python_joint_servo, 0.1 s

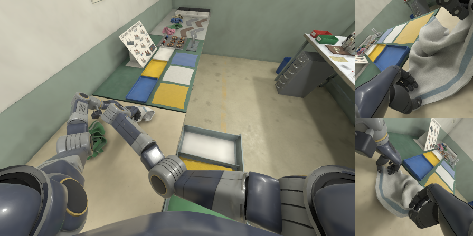R joints -67 61 33 36 -56 -67 50, 493 265 903, 0 0 -100, 100 5 0, 2, tips 15 40 123, 21 57 125, 4 56 125, -13 52 122, -28 53 109. L joints 37 57 -23 23 57 -71 -83, 606 412 817, 1 0 -100, -71 70 0, 22, tips 15 -27 124, 21 -64 126, 4 -65 125, -12 -65 121, -28 -66 109. Torso joints 621. Base. Head 0 54. Camera 106 2 1472, 58 0 -81, 0 -100 0
right.servo_j([-1.163, 1.063, 0.575, 0.634, -0.977, -1.165, 0.876])
right.gripper.move(0.002)
right.move_thumb(0.015, 0.040, 0.123)
right.move_index(0.021, 0.057, 0.125)
right.move_middle(0.004, 0.056, 0.125)
right.move_ring(-0.013, 0.052, 0.122)
right.move_little(-0.028, 0.053, 0.109)
left.servo_j([0.654, 1.002, -0.395, 0.404, 0.994, -1.236, -1.457])
left.gripper.move(0.022)
left.move_thumb(0.015, -0.027, 0.124)
left.move_index(0.021, -0.064, 0.126)
left.move_middle(0.004, -0.065, 0.125)
left.move_ring(-0.012, -0.065, 0.121)
left.move_little(-0.028, -0.066, 0.109)
torso.move(0.621)
base.move(0.000, 0.000, 0.000)
head.move(0.000, 0.950)

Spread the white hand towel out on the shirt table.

right.servo_j([-1.162, 1.065, 0.575, 0.630, -0.978, -1.165, 0.877])
right.gripper.move(0.000)
right.move_thumb(0.017, 0.053, 0.117)
right.move_index(0.020, 0.049, 0.122)
right.move_middle(0.004, 0.052, 0.123)
right.move_ring(-0.012, 0.052, 0.121)
left.servo_j([0.652, 1.002, -0.395, 0.391, 0.993, -1.232, -1.463])
left.gripper.move(0.010)
left.move_thumb(0.016, -0.039, 0.121)
left.move_index(0.021, -0.057, 0.124)
left.move_middle(0.004, -0.063, 0.124)
left.move_ring(-0.012, -0.059, 0.121)
left.move_little(-0.028, -0.060, 0.109)
head.move(0.002, 0.950)
